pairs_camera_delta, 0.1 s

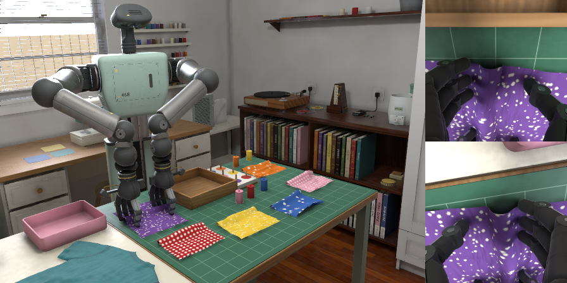R -283 268 1339, 3 96 28, -61 -21 77, 64, tips 0 -45 144, 23 36 147, 0 37 146, -23 36 147. L -176 241 1418, 2 96 27, 61 20 -77, 67, tips 0 45 145, 23 -40 146, 0 -39 146, -23 -37 147. Base. Camera 624, -4 -96 -27

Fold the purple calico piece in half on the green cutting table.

R: position x=+0 y=+2 z=+0 rotation rx=+0.1 ry=+0.0 rz=+0.1 grip=-19 thumb thumb_x=+0 thumb_y=+5 thumb_z=+1 index index_x=+0 index_y=-5 index_z=+0 middle middle_x=+0 middle_y=-5 middle_z=+0 ring ring_x=+0 ring_y=-4 ring_z=+0 | L: position x=+1 y=+2 z=+0 rotation rx=+0.0 ry=-0.1 rz=-0.1 grip=-19 thumb thumb_x=+0 thumb_y=-5 thumb_z=+0 index index_x=+0 index_y=+4 index_z=+0 middle middle_x=+0 middle_y=+5 middle_z=+0 ring ring_x=+0 ring_y=+4 ring_z=+0 | base forward=+0 left=+0 turn_left=+0.0
